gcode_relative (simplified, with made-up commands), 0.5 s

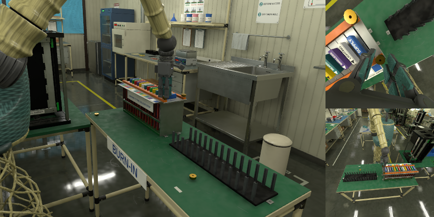R 724 -242 228, 1 -1 -100, -86 -51 0, 32. Base. Camera -85 -1080 538, 65 69 -32, 73 -68 4

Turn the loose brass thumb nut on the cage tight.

G91 G1 X-0.7 Y-0.3 Z0.3 A0.2 B0.3 C62.4 S31.7
